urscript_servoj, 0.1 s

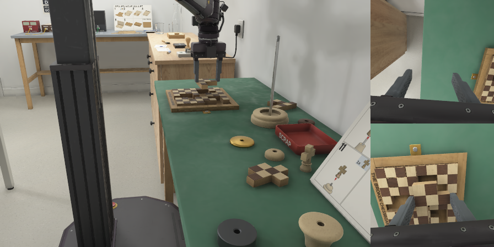R joints 6 -1 -55 72 -19 -76 -19, 302 80 72, 0 -1 -100, 100 3 0, 64. L joints -8 -1 33 98 -82 -86 49, 335 331 151, 1 0 -100, -1 -100 0, 73. Torso joints 946. Base. Camera 73 -962 325, 13 92 -37, 99 -14 0
servoj([0.1130, -0.0112, -0.9527, 1.2492, -0.3335, -1.3201, -0.3273]) # right
rq_move(106) # right
servoj([-0.1464, -0.0182, 0.5732, 1.7020, -1.4284, -1.5015, 0.8478]) # left
rq_move(85) # left
set_torso([0.946])
set_base([0.000, 0.000, 0.0000])

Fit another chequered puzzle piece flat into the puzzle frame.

servoj([0.1353, -0.0307, -0.9786, 1.1691, -0.2979, -1.2563, -0.3142]) # right
rq_move(134) # right
servoj([-0.1469, -0.0198, 0.5728, 1.7033, -1.4289, -1.5026, 0.8483]) # left
